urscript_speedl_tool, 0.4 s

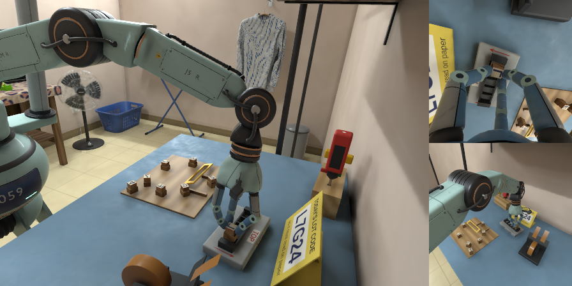R 52 373 433, -12 98 -13, -75 -1 66, 14, tips 0 -25 147, 7 6 147, -8 8 148. Base. Camera 442, 2 40 92, 100 -5 0

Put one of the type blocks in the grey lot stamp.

speedl(in_tool([-0.004, -0.001, 0.021, 0.00, 0.00, 0.00]), a=5)
rq_move(255)
set_thumb([0.000, 0.000, 0.000])
set_index([0.000, 0.000, 0.000])
set_middle([0.000, 0.000, 0.000])
set_base([0.000, 0.000, 0.000])
